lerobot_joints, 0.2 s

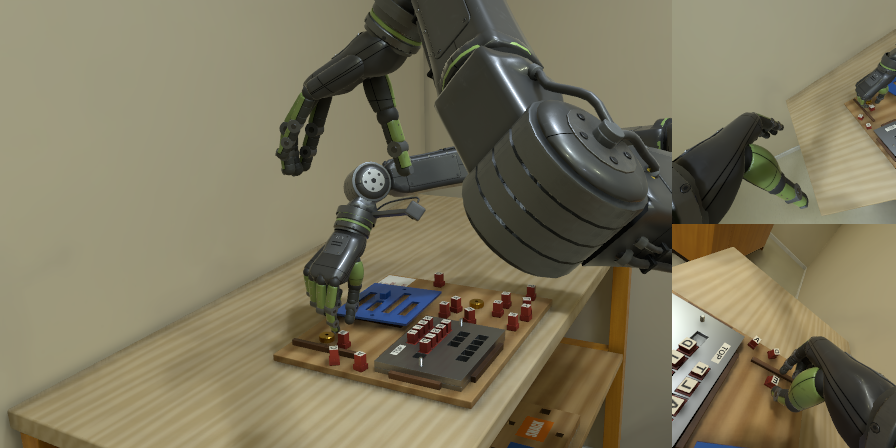R joints 82 18 -87 61 107 -57 -43, 584 -9 60, 1 -1 -100, 21 98 0, 11, tips 15 29 125, 15 65 126, 6 44 74, -10 40 66, -22 39 59. L joints 116 58 -73 109 -93 100 -130, 443 254 369, 0 0 -100, -100 0 0, 96, tips 15 12 123, 21 -106 124, 4 -106 125, -13 -107 122, -28 -104 102. Torso joints 420. Base. Camera 147 936 515, 40 -87 -27, -91 -41 -5
{"right_j1.pos": 82.2, "right_j2.pos": 18.2, "right_j3.pos": -87.4, "right_j4.pos": 61.2, "right_j5.pos": 106.9, "right_j6.pos": -56.9, "right_j7.pos": -42.7, "right_grip.pos": 11, "right_thumb_x.pos": 15.4, "right_thumb_y.pos": 28.8, "right_thumb_z.pos": 124.5, "right_index_x.pos": 15.2, "right_index_y.pos": 65.3, "right_index_z.pos": 125.6, "right_middle_x.pos": 6.2, "right_middle_y.pos": 43.7, "right_middle_z.pos": 74.2, "right_ring_x.pos": -10.0, "right_ring_y.pos": 40.5, "right_ring_z.pos": 66.1, "right_little_x.pos": -21.6, "right_little_y.pos": 38.6, "right_little_z.pos": 59.3, "left_j1.pos": 116.4, "left_j2.pos": 57.6, "left_j3.pos": -72.6, "left_j4.pos": 108.8, "left_j5.pos": -92.7, "left_j6.pos": 99.8, "left_j7.pos": -129.9, "left_grip.pos": 100, "left_thumb_x.pos": 15.0, "left_thumb_y.pos": 12.0, "left_thumb_z.pos": 123.1, "left_index_x.pos": 21.1, "left_index_y.pos": -105.6, "left_index_z.pos": 124.2, "left_middle_x.pos": 4.0, "left_middle_y.pos": -106.2, "left_middle_z.pos": 125.3, "left_ring_x.pos": -12.6, "left_ring_y.pos": -106.9, "left_ring_z.pos": 121.5, "left_little_x.pos": -28.2, "left_little_y.pos": -104.4, "left_little_z.pos": 102.2, "t1.pos": 419.9, "forward.pos": 0.0, "left.pos": 0.0, "turn_left.pos": 0.0}

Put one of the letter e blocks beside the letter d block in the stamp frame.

{"right_j1.pos": 81.0, "right_j2.pos": 18.1, "right_j3.pos": -87.5, "right_j4.pos": 61.3, "right_j5.pos": 106.3, "right_j6.pos": -56.0, "right_j7.pos": -42.9, "right_grip.pos": 11, "right_thumb_x.pos": 15.5, "right_thumb_y.pos": 28.6, "right_thumb_z.pos": 124.6, "right_index_x.pos": 15.0, "right_index_y.pos": 64.5, "right_index_z.pos": 125.5, "right_middle_x.pos": 6.1, "right_middle_y.pos": 43.9, "right_middle_z.pos": 74.3, "right_ring_x.pos": -10.1, "right_ring_y.pos": 40.4, "right_ring_z.pos": 65.4, "right_little_x.pos": -21.4, "right_little_y.pos": 38.6, "right_little_z.pos": 59.4, "left_j1.pos": 116.4, "left_j2.pos": 57.6, "left_j3.pos": -72.6, "left_j4.pos": 108.8, "left_j5.pos": -92.7, "left_j6.pos": 99.8, "left_j7.pos": -129.8, "left_grip.pos": 100, "left_thumb_x.pos": 15.0, "left_thumb_y.pos": 12.0, "left_thumb_z.pos": 123.1, "left_index_x.pos": 21.1, "left_index_y.pos": -105.6, "left_index_z.pos": 124.2, "left_middle_x.pos": 4.0, "left_middle_y.pos": -106.2, "left_middle_z.pos": 125.3, "left_ring_x.pos": -12.6, "left_ring_y.pos": -106.9, "left_ring_z.pos": 121.5, "left_little_x.pos": -28.2, "left_little_y.pos": -104.4, "left_little_z.pos": 102.2, "t1.pos": 419.9, "forward.pos": 0.0, "left.pos": 0.0, "turn_left.pos": 0.0}
